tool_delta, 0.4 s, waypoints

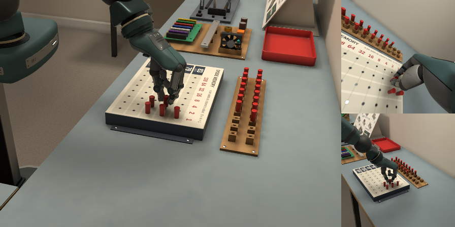R 6 388 724, 0 100 0, 82 0 -57, 0, tips 15 37 124, 17 57 126, 6 45 62. Camera 447, 2 51 86, 100 -4 0

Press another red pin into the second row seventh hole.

R500499514500500500500t503523490i504476489m500499501
